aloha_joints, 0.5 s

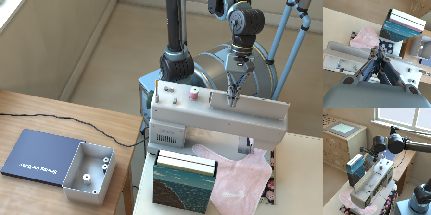R joints -80 -13 78 -14 69 -147, 404 496 405, 28 32 -91, 76 -65 0, 0. Camera 1025 984 1301, -36 -51 -78, -84 54 3
[-1.402, -0.226, 1.359, -0.249, 1.196, -2.558, 0.00]

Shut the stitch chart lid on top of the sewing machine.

[-1.406, -0.239, 1.382, -0.246, 1.194, -2.555, 0.00]
